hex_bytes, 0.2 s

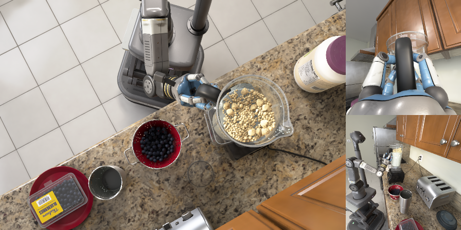R 107 722 129, 58 -77 -27, 27 50 -82, 0, tips 0 -8 118, 7 0 117, 0 5 117, -4 0 117. Camera 1149, 2 99 11, 100 -2 0

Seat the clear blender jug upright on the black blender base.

72485489783A7B6868FFF800800800800800800800800800800800800
